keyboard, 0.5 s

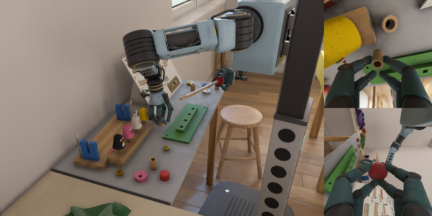R 250 484 1167, -62 -14 -78, 7 -99 12, 28, tips 20 -22 129, 19 22 130, -19 5 130, -19 -3 131. L -12 580 975, 17 98 -11, 60 -1 80, 18, tips 19 16 130, 19 -18 131, -19 -10 129, -19 11 128. Base. Camera 631, -1 47 88, 100 3 0

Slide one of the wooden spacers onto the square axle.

R> s1 x15 thumb -1 0 0 index 1 0 0 L> d17 r61 s70 i30 e12 l23 x15
